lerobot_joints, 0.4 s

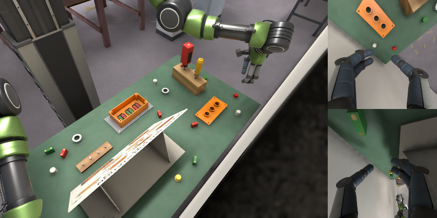R joints 20 19 55 57 -44 154, 636 -254 917, 16 63 -76, -98 20 -4, 39, tips 0 -29 145, 12 27 147, -12 27 147. L joints 20 38 59 -40 -108 -80, 610 479 1068, 0 0 -100, -62 78 0, 40, tips 0 29 145, 12 -28 146, -12 -28 146. Torso joints 816. Base. Camera 736 -222 1604, -37 48 -79, 74 67 6
{"right_j1.pos": 19.6, "right_j2.pos": 18.9, "right_j3.pos": 55.2, "right_j4.pos": 57.1, "right_j5.pos": -44.0, "right_j6.pos": 154.2, "right_grip.pos": 31, "right_thumb_x.pos": 0.0, "right_thumb_y.pos": -28.6, "right_thumb_z.pos": 145.2, "right_index_x.pos": 11.5, "right_index_y.pos": 27.2, "right_index_z.pos": 146.6, "right_middle_x.pos": -11.5, "right_middle_y.pos": 27.2, "right_middle_z.pos": 146.6, "left_j1.pos": 19.6, "left_j2.pos": 38.1, "left_j3.pos": 59.3, "left_j4.pos": -39.6, "left_j5.pos": -107.6, "left_j6.pos": -80.2, "left_grip.pos": 32, "left_thumb_x.pos": 0.0, "left_thumb_y.pos": 29.0, "left_thumb_z.pos": 145.5, "left_index_x.pos": 11.5, "left_index_y.pos": -28.1, "left_index_z.pos": 146.1, "left_middle_x.pos": -11.5, "left_middle_y.pos": -28.1, "left_middle_z.pos": 146.1, "t1.pos": 815.8, "forward.pos": 0.0, "left.pos": 0.0, "turn_left.pos": 0.0}

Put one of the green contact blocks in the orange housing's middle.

{"right_j1.pos": 19.2, "right_j2.pos": 25.7, "right_j3.pos": 50.5, "right_j4.pos": 56.2, "right_j5.pos": -60.9, "right_j6.pos": 114.7, "right_grip.pos": 33, "right_thumb_x.pos": 0.0, "right_thumb_y.pos": -30.2, "right_thumb_z.pos": 145.2, "right_index_x.pos": 11.5, "right_index_y.pos": 29.1, "right_index_z.pos": 146.5, "right_middle_x.pos": -11.5, "right_middle_y.pos": 29.1, "right_middle_z.pos": 146.5, "left_j1.pos": 19.6, "left_j2.pos": 38.0, "left_j3.pos": 59.4, "left_j4.pos": -39.6, "left_j5.pos": -107.6, "left_j6.pos": -80.2, "left_grip.pos": 32, "left_thumb_x.pos": 0.0, "left_thumb_y.pos": 28.8, "left_thumb_z.pos": 145.3, "left_index_x.pos": 11.5, "left_index_y.pos": -28.4, "left_index_z.pos": 146.2, "left_middle_x.pos": -11.5, "left_middle_y.pos": -28.4, "left_middle_z.pos": 146.2, "t1.pos": 815.8, "forward.pos": -0.2, "left.pos": 0.0, "turn_left.pos": 0.0}
